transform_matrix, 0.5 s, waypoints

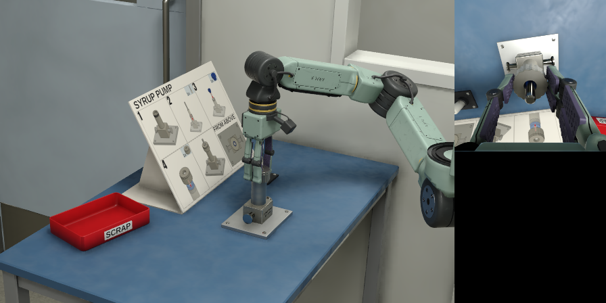R 669 10 135, 0 0 -100, 14 99 0, 48. Camera -19 1483 852, 43 -82 -38, -88 -47 2
matrix: -0.991 0.137 -0.004 0.669 0.137 0.991 0.001 0.010 0.004 0.001 -1.000 0.135; gripper: 0.048

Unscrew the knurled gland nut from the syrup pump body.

matrix: -0.731 -0.682 -0.002 0.670 -0.682 0.731 0.000 0.008 0.002 0.001 -1.000 0.135; gripper: 0.063
